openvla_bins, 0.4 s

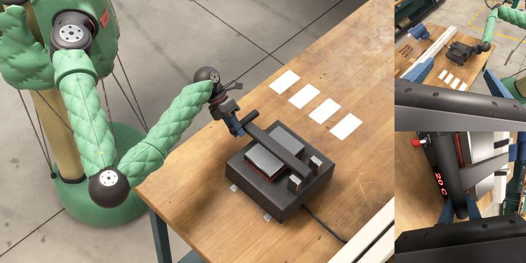R 137 4 2023, 51 83 24, 45 -2 -89, 26. L 243 -654 1862, -5 100 -2, -87 -3 49, 110. Camera 2688, -3 -59 -81

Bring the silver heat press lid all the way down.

128 129 130 128 128 128 45 128 128 128 128 128 128 255
